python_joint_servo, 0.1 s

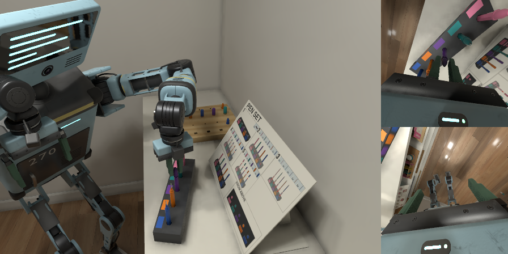R joints 150 35 -80 121 -56 99 -88, 347 -115 1065, 0 0 -100, 0 -100 0, 110. L joints 137 37 -96 99 -78 91 35, 521 174 936, -1 0 -100, 44 90 -1, 20. Torso joints 335. Base. Camera 952 -259 1489, -54 65 -54, 79 62 -4
right.servo_j([2.619, 0.603, -1.395, 2.116, -0.982, 1.727, -1.544])
right.gripper.move(0.110)
left.servo_j([2.383, 0.653, -1.684, 1.736, -1.354, 1.582, 0.615])
left.gripper.move(0.020)
torso.move(0.335)
base.move(0.000, 0.000, 0.000)

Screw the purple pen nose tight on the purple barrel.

left.gripper.move(0.000)
